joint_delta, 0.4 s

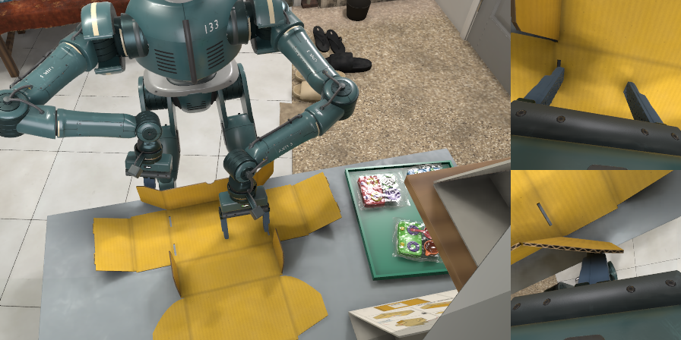R joints 95 40 -113 131 -115 83 -74, 362 -162 776, 26 -16 -95, -21 -97 11, 0. L joints 80 24 -92 91 69 -80 70, 513 68 767, 22 0 -98, 1 -100 0, 91. Torso joints 276. Base. Camera 1147 -24 1824, -61 11 -79, 19 98 -1

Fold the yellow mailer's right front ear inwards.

R500617501498465396414500 L489501495495499512491499 T499 B500500500
